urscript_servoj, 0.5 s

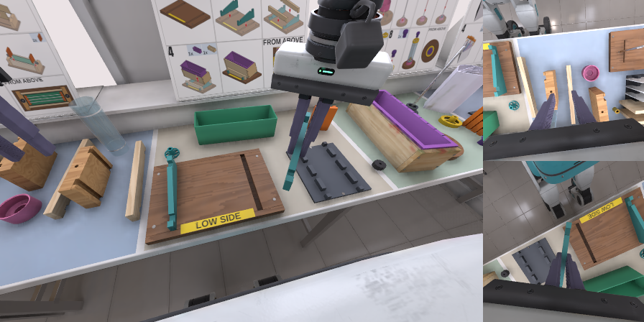R joints 130 46 -103 119 -59 92 -75, 347 -178 142, 0 -1 -100, 57 82 -1, 11. L joints 135 54 -122 94 115 -94 37, 455 330 142, 0 0 -100, -6 100 0, 42. Torso joints 234. Base. Head -13 50. Camera 145 -17 378, 63 -14 -77, -22 -97 0
servoj([2.2625, 0.8064, -1.7946, 2.0735, -1.0231, 1.6096, -1.3093]) # right
rq_move(232) # right
servoj([2.3579, 0.9387, -2.1330, 1.6462, 2.0065, -1.6454, 0.6525]) # left
rq_move(171) # left
set_torso([0.234])
set_base([0.000, 0.000, 0.0000])
set_head([-0.2269, 0.8734])

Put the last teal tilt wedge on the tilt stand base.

servoj([2.1213, 0.5600, -1.7172, 1.9239, -1.0866, 1.5540, -1.7707]) # right
rq_move(254) # right
servoj([2.3557, 0.9400, -2.1336, 1.6486, 2.0055, -1.6419, 0.6534]) # left
set_torso([0.236])
set_base([0.000, 0.000, -0.0004])
set_head([-0.2243, 0.8721])
